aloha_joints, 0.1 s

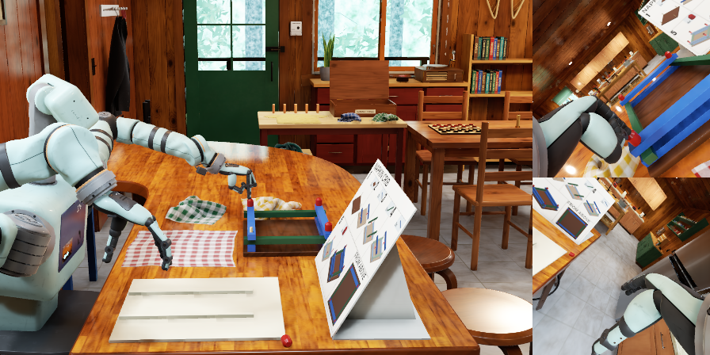R joints 75 135 -44 118 137 -82 50, 365 -440 1240, 0 0 -100, 98 -17 0, 81, tips 13 -10 103, 18 89 104, 3 90 105. L joints 97 120 -98 121 74 -31 58, 495 451 1094, 34 -5 -94, -94 -10 -34, 0, tips 18 -37 67, 15 -39 104, 6 -37 63. Torso joints 259. Base. Camera 596 -1439 1626, -3 97 -24, 100 3 0
[1.695, 2.089, -1.703, 2.104, 1.286, -0.549, 1.014, 0.00, 0.018, -0.037, 0.067, 0.015, -0.039, 0.104, 0.006, -0.037, 0.063, 1.311, 2.355, -0.773, 2.067, 2.393, -1.438, 0.868, 1.00, 0.013, -0.010, 0.103, 0.018, 0.089, 0.104, 0.003, 0.090, 0.105, 0.259, 0.000, 0.000, 0.000]

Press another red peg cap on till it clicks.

[1.697, 2.088, -1.696, 2.095, 1.317, -0.556, 0.989, 0.00, 0.018, -0.037, 0.067, 0.014, -0.039, 0.104, 0.006, -0.037, 0.062, 1.310, 2.353, -0.772, 2.069, 2.393, -1.439, 0.870, 1.00, 0.013, -0.010, 0.103, 0.018, 0.089, 0.104, 0.003, 0.090, 0.105, 0.259, 0.000, 0.000, 0.000]
